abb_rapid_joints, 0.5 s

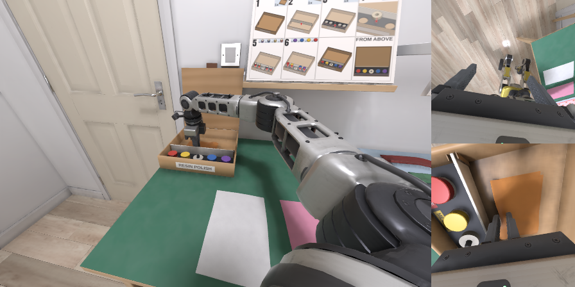R joints 98 44 -100 63 89 -85 -19, 574 -368 40, 9 -11 -99, 60 -79 14, 15. L joints -10 145 46 86 147 -110 36, 329 234 379, 0 0 -100, 0 -100 0, 110. Torso joints 274. Base. Head -42 30. Camera 107 -61 372, 64 -58 -50, -67 -74 0
T_ROB_R: MoveAbsJ [97.5,44.1,-100.2,62.7,89.4,-85.5,-19.0], vmax, fine, tool0;
T_ROB_R: g_MoveTo 14.7;
T_ROB_L: MoveAbsJ [-9.8,145.3,45.8,86.2,146.9,-109.6,35.8], vmax, fine, tool0;
T_ROB_L: g_MoveTo 110.0;
Set_torso [274.2];
Set_base [0.0,0.0,0.0];
Set_head [-42.0,30.0];

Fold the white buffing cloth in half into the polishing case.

T_ROB_R: MoveAbsJ [101.7,43.7,-98.1,61.4,89.8,-91.2,-20.5], vmax, fine, tool0;
T_ROB_R: g_MoveTo 17.8;
Set_base [-0.1,0.0,0.0];
